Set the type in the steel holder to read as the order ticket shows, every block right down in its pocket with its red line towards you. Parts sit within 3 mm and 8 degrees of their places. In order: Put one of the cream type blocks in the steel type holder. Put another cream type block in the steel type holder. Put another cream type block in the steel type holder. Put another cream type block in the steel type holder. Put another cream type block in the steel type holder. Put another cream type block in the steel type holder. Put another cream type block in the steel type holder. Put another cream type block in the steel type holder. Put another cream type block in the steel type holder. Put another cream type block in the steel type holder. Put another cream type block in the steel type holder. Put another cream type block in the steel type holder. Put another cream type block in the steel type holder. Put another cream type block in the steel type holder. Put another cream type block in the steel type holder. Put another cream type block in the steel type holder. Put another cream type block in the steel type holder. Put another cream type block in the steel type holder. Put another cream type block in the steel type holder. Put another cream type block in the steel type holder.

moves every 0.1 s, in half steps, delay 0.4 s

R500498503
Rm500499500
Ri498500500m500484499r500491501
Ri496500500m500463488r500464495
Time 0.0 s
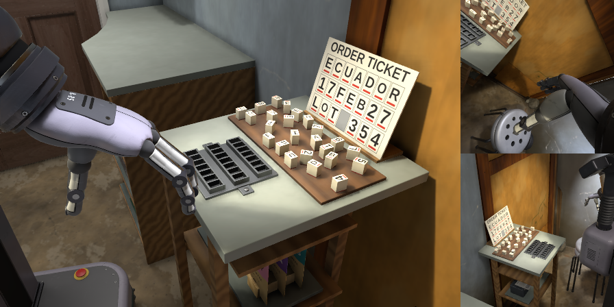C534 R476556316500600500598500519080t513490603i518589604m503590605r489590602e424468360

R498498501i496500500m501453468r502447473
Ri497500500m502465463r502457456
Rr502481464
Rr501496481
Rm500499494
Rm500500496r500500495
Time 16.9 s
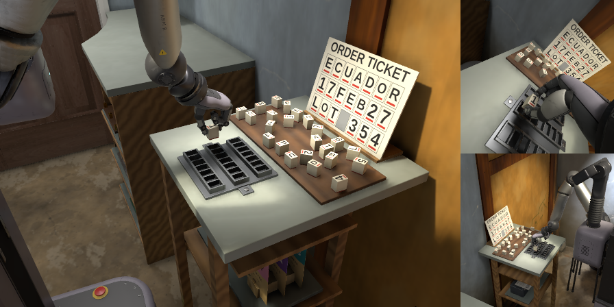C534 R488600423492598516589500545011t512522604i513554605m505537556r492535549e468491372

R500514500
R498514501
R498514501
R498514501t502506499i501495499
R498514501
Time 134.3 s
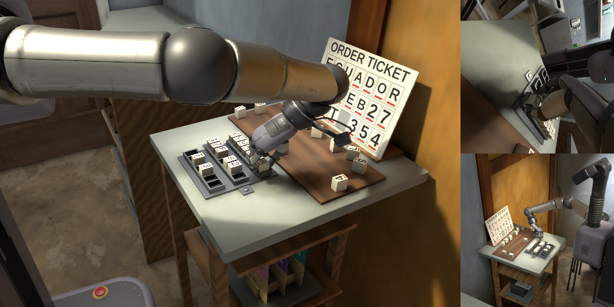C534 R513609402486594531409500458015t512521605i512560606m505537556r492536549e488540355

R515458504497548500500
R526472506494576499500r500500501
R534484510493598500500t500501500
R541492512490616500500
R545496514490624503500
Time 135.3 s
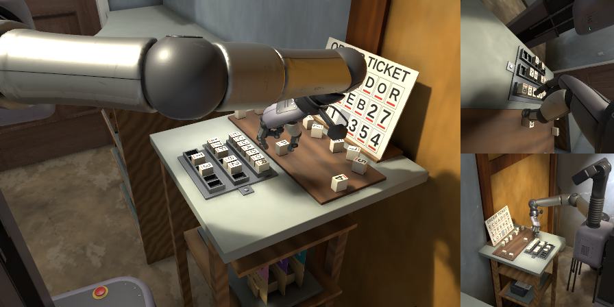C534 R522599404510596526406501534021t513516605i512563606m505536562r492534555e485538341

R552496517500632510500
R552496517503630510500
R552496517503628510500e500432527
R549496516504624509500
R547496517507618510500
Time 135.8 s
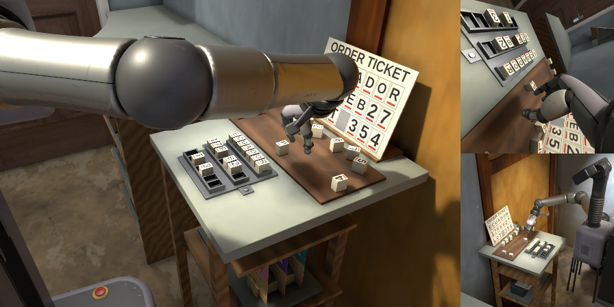C534 R533599406519598506468501595021t513516605i512563606m505536562r492534555e482534334

R546496516509616509500
R547496510509614506500
R552494507509618506500
R556492506510624503500
R558496508511630502500e469500681
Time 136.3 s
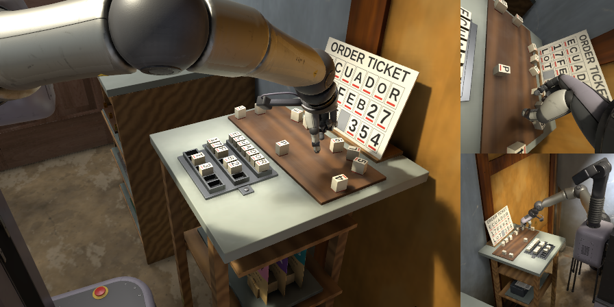C534 R542599409511599493550501587021t513516605i512563606m505536562r492534555e483517347

R557502510512630499500e481538647
R549510513510624497500e495562608
R542516514510612497500
R530518510508588497500
R519514506506560498500
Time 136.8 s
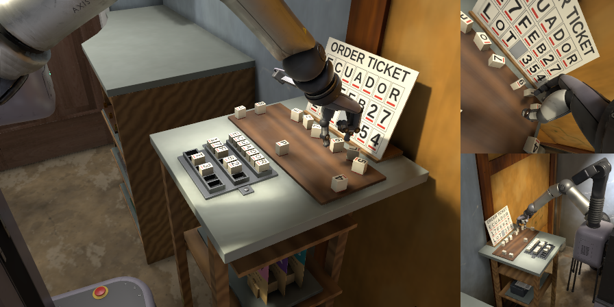C534 R553599410500600494598501522021t513516605i512563606m505536562r492534555e478508384

R508508504502534499500
hold
R498500501500506500500
hold
hold
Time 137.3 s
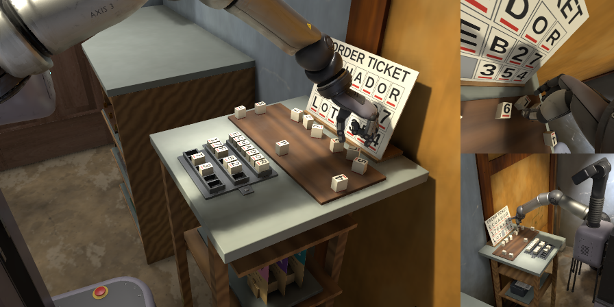C534 R561602412500600500591500459021t513516605i512563606m505536562r492534555e479520394

hold
R497506500
R496514501
R496522501
R497526502
R497522502
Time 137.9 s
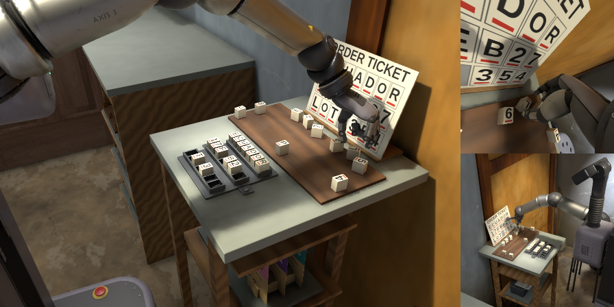C534 R561603412500600500589500455021t513516605i512563606m505536562r492534555e479521395

R498516501
R497508500
hold
hold
hold
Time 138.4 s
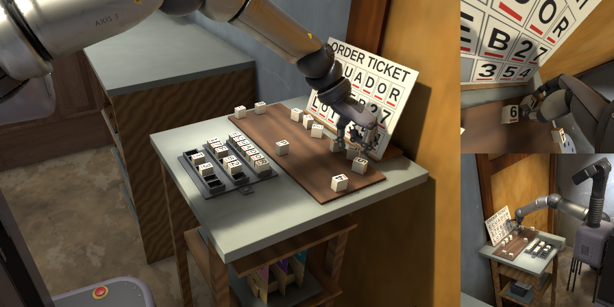C534 R560607412500600500589500455021t513516605i512563606m505536562r492534555e480524395

hold
R498498501t500509500i500491500
R498498501500502500500t500503499i500497499
Rt500507499i501493499m500500498r500500499
R498496501500500500500t500505500i500494500m500500501r500500501
R498490501t500503500i500497500m500500501r500500501
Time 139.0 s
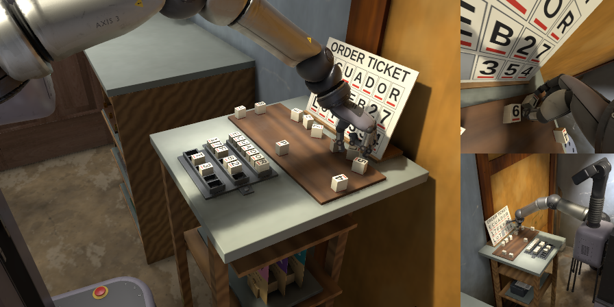C534 R560608412500600500589500455019t513517605i512562606m505536562r492534555e480525395

R497480500t500500499i500500499
R497466500t500504498i501496498m500500498r500500498
R496452501500498500500i501496499
R488444501500486500500m500500497r500500497
R477446502500472500500m500500497
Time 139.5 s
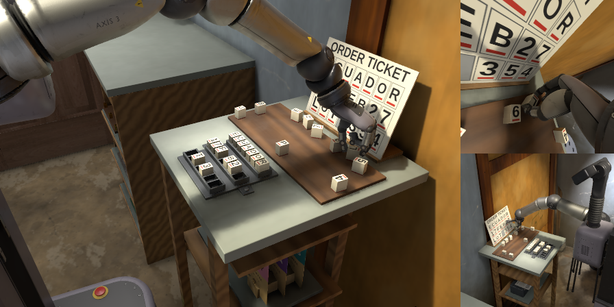C534 R561607412500600500589500455012t513522605i513557605m505536562r492534556e480524395

R457460502499444498500r500500498
R436474504499418498500i500496499m500500497r500500498
R419488505500394500500r500500498
R409494507500380500500
R406498507501378502500
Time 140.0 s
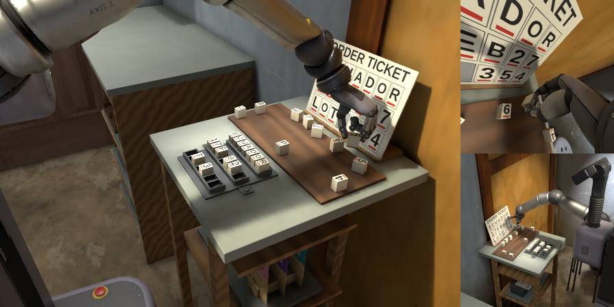C534 R558598412500600500594500467011t512523604i513556605m505536558r492534552e477514394

R407500508501380502500t501504500m500501499r500501499
R413500509501386502500e544536272
R420498509502390499500e542588256
R425494505502392499500
R424492501500388497500
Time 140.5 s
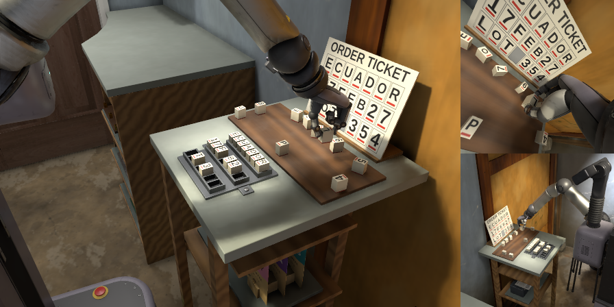C534 R541597413499600499591501541011t513523604i513556605m505537556r492534550e475500377

R419492497502382499500
R414494498502374499500
R408496500501368502500
R405498502501366502500
R402498505501364502500
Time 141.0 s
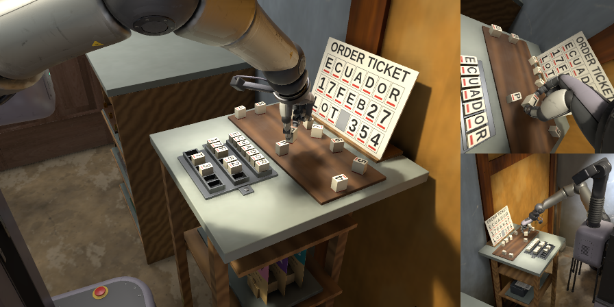C534 R525597415500600499537501593011t513523604i513556605m505537555r492535550e481520338

R400498506501364502500e521532539
R400498506500364503500
R401500508500364503500
R401502508500366503500
R401506508500366503500
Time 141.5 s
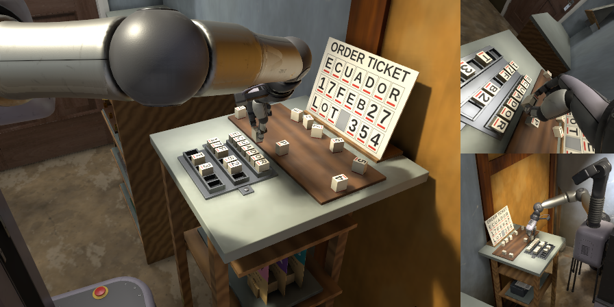C534 R507597416501600500449501586011t513523604i513556605m505537555r492535550e483531337

R403510506498368501500e517502581
R410512506500378500500e513500575
R420512506500390500500e509502570
R439510505500418500500e506502555
R458506503498444501500
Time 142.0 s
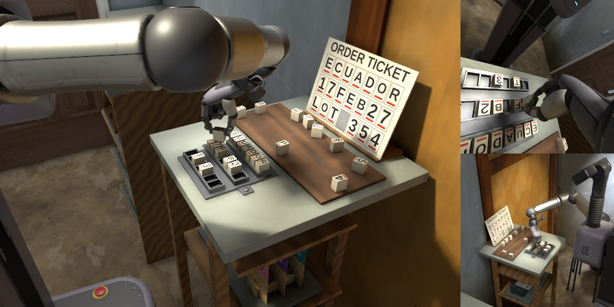C534 R488598417500600500401500511011t513523604i513556605m505537555r492535550e487533351

R477504502498470501500t500505499i501495499
hold
hold
hold
hold
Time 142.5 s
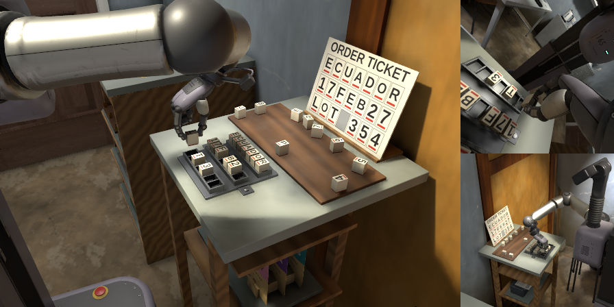C534 R476600417500600500410500457011t513523604i513556605m505537555r492535550e489533361

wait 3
R498500504
hold
hold
R498498501
hold
hold
R498502501502500499500
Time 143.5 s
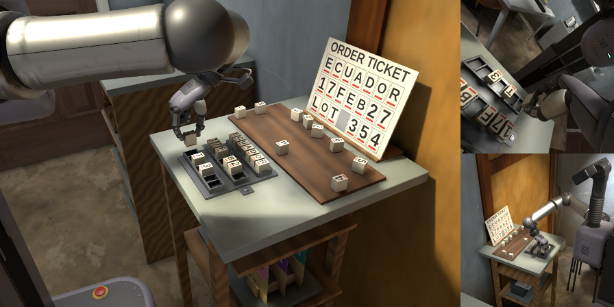C534 R476600418500600500411499455011t513523604i513556605m505537555r492535550e489533362

R498508501
R498516501500502497500
R498524501
R498530501
R498532501
R498530501
R498526501
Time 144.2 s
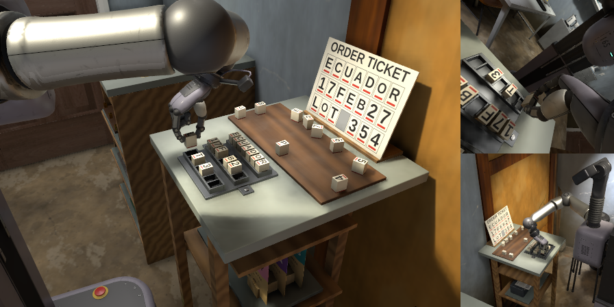C534 R476602418500600500410500456011t513523604i513556605m505537555r492535550e489534362

R498520501
R498514501
hold
hold
hold
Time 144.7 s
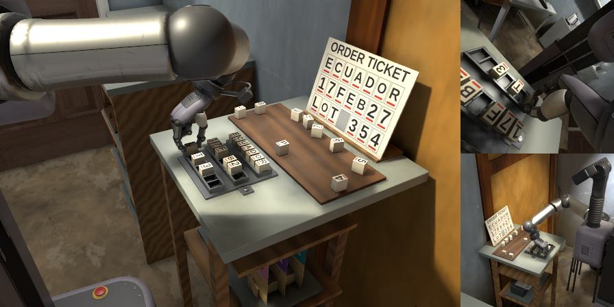C534 R476608418501600500410501456011t513523604i513556605m505537555r492535550e489536363

Rt500503500i500498500
Rt500501500i500499500
Rt500499500i500501500
Rt500497500i500503500
R498492501t500496500i500504500
R498482501t500496500i500504500
R500464500498502501500t500496500m500500501r500500501
R502454499498506501500t500497500i500502500m500499504r500499503
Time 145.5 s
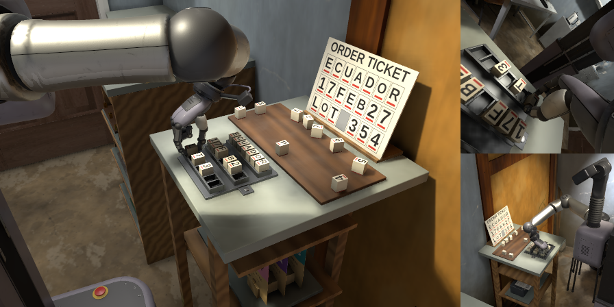C534 R476609418501600500410501456013t513521605i513557605m505537555r492535550e489537364

R514450495498520501500m500500505r500499504e497482472
R528454487500538500500i500501500m500500505r500499504e497488458
R551468478497566500500t500499500i500501500m500500503e494494438
R569480472496588498500e491500427
R584492466493608500500m500500501r500500501
